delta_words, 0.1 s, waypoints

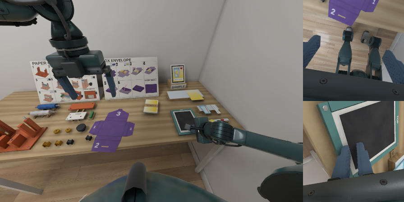R 223 470 326, -8 79 61, -8 -61 79, 13. L -182 188 259, 0 100 0, 99 0 11, 110. Base. Camera 501, 0 64 77, 100 0 0

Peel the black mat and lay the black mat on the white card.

R right 1 up 9 near 8 tipaway 0 L right 0 B500500500
